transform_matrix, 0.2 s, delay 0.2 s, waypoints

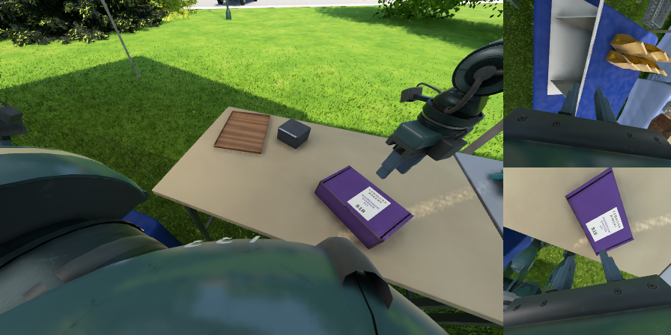R 459 -146 273, 0 0 -100, 66 -75 0, 44. L 78 685 264, -43 -5 -90, -89 -11 43, 27. Base. Head 26 49. Camera 100 34 560, 59 29 -75, 44 -90 0
right matrix: 0.752 0.660 0.000 0.459 0.660 -0.752 0.002 -0.146 0.001 -0.002 -1.000 0.273; gripper: 0.044
left matrix: 0.121 -0.895 -0.430 0.078 -0.993 -0.111 -0.049 0.685 -0.004 0.432 -0.902 0.264; gripper: 0.027
base: 0.000 0.000 0.000
head: 0.451 0.850

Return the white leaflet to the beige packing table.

right matrix: 0.753 0.658 -0.003 0.458 0.658 -0.753 -0.003 -0.146 -0.005 0.000 -1.000 0.273
left matrix: 0.119 -0.889 -0.443 0.073 -0.993 -0.108 -0.050 0.685 -0.003 0.445 -0.895 0.224; gripper: 0.026
